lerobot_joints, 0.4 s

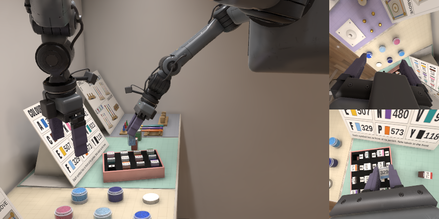R joints 84 61 -123 92 -19 -3 -94, 555 -344 132, 46 29 -84, 53 -85 0, 27. L joints 105 40 -118 107 -58 7 -141, 483 167 265, 5 -19 -98, 88 -46 14, 94. Torso joints 627. Base. Camera 18 846 533, 31 -92 -24, -95 -32 -1
{"right_j1.pos": 83.8, "right_j2.pos": 60.7, "right_j3.pos": -122.9, "right_j4.pos": 92.1, "right_j5.pos": -18.9, "right_j6.pos": -3.0, "right_j7.pos": -93.6, "right_grip.pos": 28, "left_j1.pos": 104.7, "left_j2.pos": 39.6, "left_j3.pos": -118.2, "left_j4.pos": 107.2, "left_j5.pos": -57.7, "left_j6.pos": 6.9, "left_j7.pos": -141.3, "left_grip.pos": 100, "t1.pos": 627.1, "forward.pos": 0.0, "left.pos": 0.0, "turn_left.pos": 0.0}

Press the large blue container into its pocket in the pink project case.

{"right_j1.pos": 84.9, "right_j2.pos": 56.2, "right_j3.pos": -124.1, "right_j4.pos": 87.6, "right_j5.pos": -20.2, "right_j6.pos": 8.3, "right_j7.pos": -105.9, "right_grip.pos": 19, "left_j1.pos": 104.7, "left_j2.pos": 39.6, "left_j3.pos": -118.2, "left_j4.pos": 107.2, "left_j5.pos": -57.6, "left_j6.pos": 6.9, "left_j7.pos": -141.3, "left_grip.pos": 100, "t1.pos": 627.1, "forward.pos": 0.1, "left.pos": -0.1, "turn_left.pos": 0.0}
